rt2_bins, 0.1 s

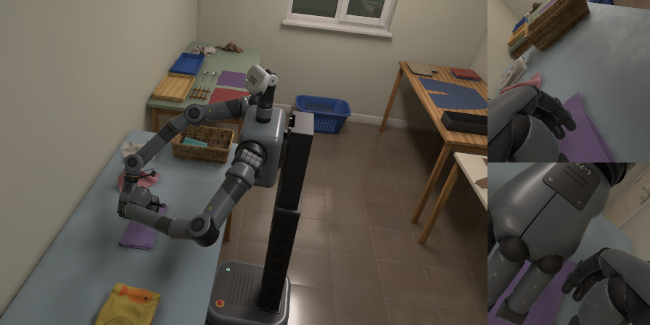R 565 181 876, 0 0 -100, -1 100 0, 42, tips 17 18 123, 26 76 124, 6 76 124, -15 76 121. L 470 175 874, 0 -1 -100, -11 99 -1, 42, tips 17 -17 123, 26 -76 125, 6 -76 125, -15 -76 121. Base. Camera -18 1423 2098, 7 -82 -57, -98 -15 9

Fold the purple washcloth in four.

0 128 128 121 128 128 128 144 128 128 128 128 128 128 128 128 128 128 128 128 128 128 121 128 128 128 143 128 128 128 128 128 128 128 128 128 128 128 128 128 128 128
